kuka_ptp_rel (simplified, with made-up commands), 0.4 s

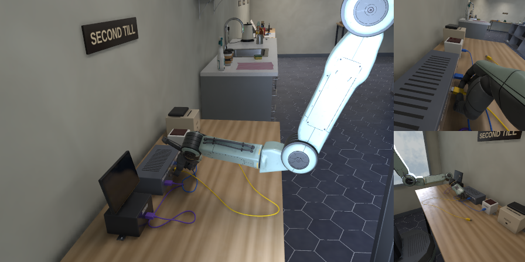R joints 6 12 82 -39 -70 105, 656 -176 26, 48 -3 -88, -9 -100 -1, 2, tips 20 41 129, 25 70 130, 8 54 76, -13 51 68. Torso joints 711. Base. Camera 228 865 668, 29 -88 -38, -96 -29 -5

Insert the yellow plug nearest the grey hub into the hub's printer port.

PTP_REL {A1 -0.49, A2 1.87, A3 -1.96, A4 -0.09, A5 -1.71, A6 -0.08}
GRIP(0.0)
